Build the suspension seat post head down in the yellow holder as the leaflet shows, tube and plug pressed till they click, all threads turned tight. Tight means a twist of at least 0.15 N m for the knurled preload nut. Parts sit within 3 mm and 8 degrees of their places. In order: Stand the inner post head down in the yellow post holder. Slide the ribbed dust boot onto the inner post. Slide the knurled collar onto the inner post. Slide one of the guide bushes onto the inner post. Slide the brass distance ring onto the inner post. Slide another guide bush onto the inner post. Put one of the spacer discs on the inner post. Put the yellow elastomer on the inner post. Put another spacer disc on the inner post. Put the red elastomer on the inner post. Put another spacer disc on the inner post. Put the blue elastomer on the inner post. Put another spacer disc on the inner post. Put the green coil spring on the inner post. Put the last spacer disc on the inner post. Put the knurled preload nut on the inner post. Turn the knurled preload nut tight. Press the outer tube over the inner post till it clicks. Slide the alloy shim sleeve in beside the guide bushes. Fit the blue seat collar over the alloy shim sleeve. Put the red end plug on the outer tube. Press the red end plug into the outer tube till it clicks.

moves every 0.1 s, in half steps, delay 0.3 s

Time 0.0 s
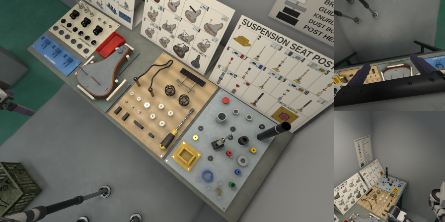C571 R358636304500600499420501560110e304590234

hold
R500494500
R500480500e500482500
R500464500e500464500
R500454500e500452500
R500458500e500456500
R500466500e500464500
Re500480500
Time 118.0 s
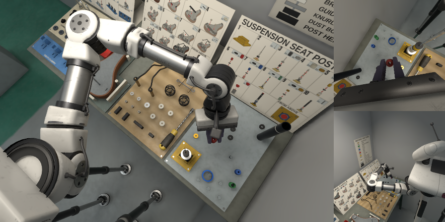C571 R519645273504588453400501492020e432590337

R433436478498504500500
R451456478
R470474481
R486486488
hold
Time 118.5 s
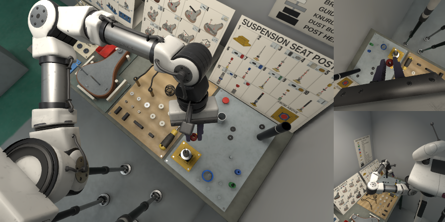C571 R501625270503589454400501494020e418582335

hold
hold
R502500487
R502500477
R501502471
R502502475
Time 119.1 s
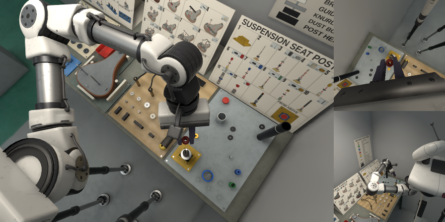C571 R499623268503588453400500495020e417581335

R501504484
R501506494
R500512500
R500518502
R500530500
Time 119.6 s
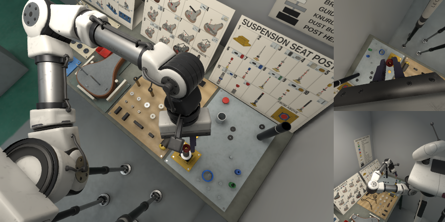C571 R499624262503588453400500495020e420580335

R500544500
R500564500e503518504
R500578500e503524506
R500582500e503530508
R500578500e505530507
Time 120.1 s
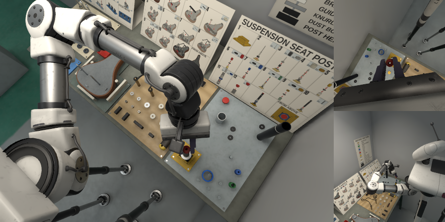C571 R499631262503588453400500495020e420584336

R500560500e503522506
R500540500e506512501
R500520500
hold
hold
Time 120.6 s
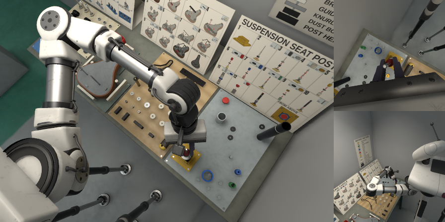C571 R499649262503588453400500495020e421590337

hold
R500502500500500500515
hold
hold
hold
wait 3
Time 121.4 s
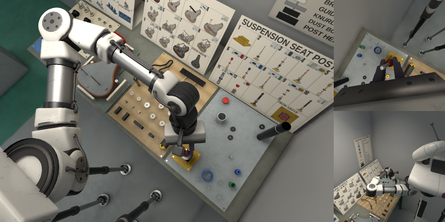C571 R499651262503588453400500495030e421590337

hold
R499500514
R501502530
R511510551502500502500
R524520565
R544536563506500501500
